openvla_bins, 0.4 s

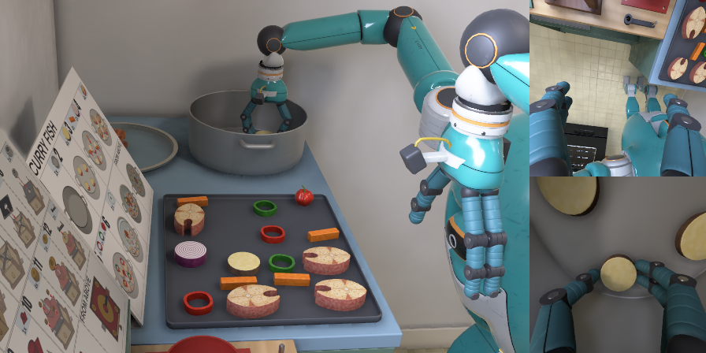R 2 -106 1600, -7 89 46, -96 -18 20, 49, tips 0 -33 146, 12 32 147, -12 33 147. L 210 80 742, -8 89 45, -26 -46 85, 126, tips 0 75 145, 12 -74 147, -12 -74 147. Base. Camera 651, 8 -89 -45

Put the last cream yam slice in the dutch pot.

131 86 91 127 132 128 139 128 121 128 128 135 128 128 134 128 128 128 128 128 128 128 255 128 128 128 128 128 128 128 128 128 128 128 128
